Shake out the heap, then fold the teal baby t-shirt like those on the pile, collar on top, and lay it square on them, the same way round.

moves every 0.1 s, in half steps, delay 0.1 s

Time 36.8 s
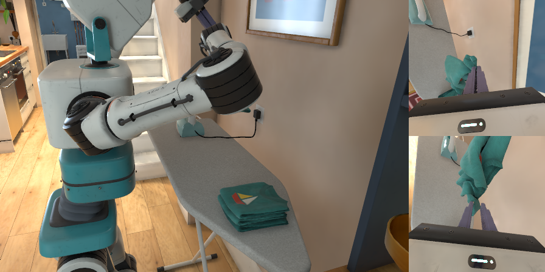C523 R527564483530568566589454507044e509529363 L514523526563574522570433524003e427507563

R498512492516498507500
R498516488518498509500
R497518484518500511500
R497520476521500515500
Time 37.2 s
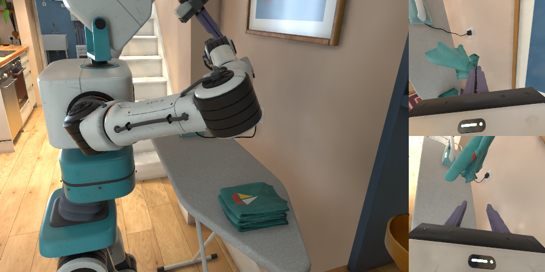C523 R527568480524560576592460502060e508537355 L514523527563574522570433524003e427507563

R495522470525498517500
R497524466525498517500
R497526464525498519500
R497524464525498519500
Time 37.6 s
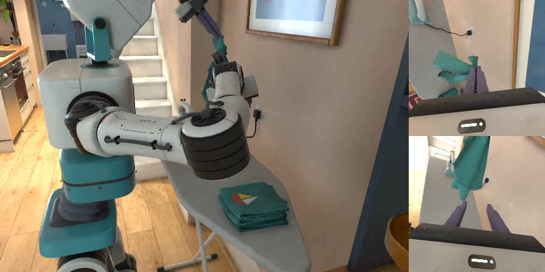C523 R526572474517549586596471497060e501549341 L514523526563574522570433524003e427507563

R497522464525498517500
R497520468520500513500
R499518472516500511500
R499512480512500510500
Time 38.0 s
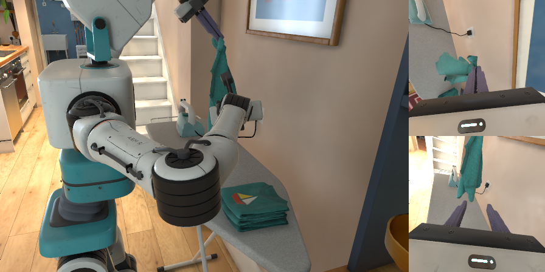C523 R525577467512535593599484494060e492557332 L514523526563574522570433524003e427507563

R502508488508500506500
R500504494
hold
hold
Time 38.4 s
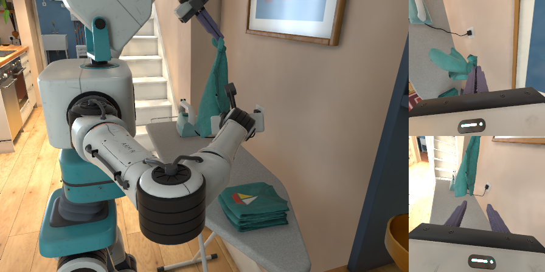C523 R525578464510531595599488493060e490559331 L514523527563574522570433524003e427507563

hold
hold
hold
hold
